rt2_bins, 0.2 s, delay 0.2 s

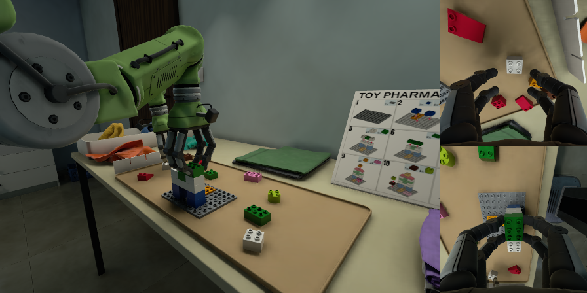R 381 -47 867, 0 0 -100, -100 -7 0, 25, tips 19 -20 145, 18 21 146, -18 21 145, -18 -20 146. L 475 241 818, 12 -7 -99, 50 86 0, 54, tips 18 35 147, 18 -35 146, -18 -35 147, -18 35 147. Base. Camera 118 -455 1031, 63 74 -24, 75 -66 -3

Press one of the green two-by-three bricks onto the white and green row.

0 128 128 130 128 128 128 195 128 127 128 128 130 128 128 130 128 128 127 128 128 128 128 128 128 128 146 128 128 128 128 128 128 128 128 128 128 128 128 128 128 128
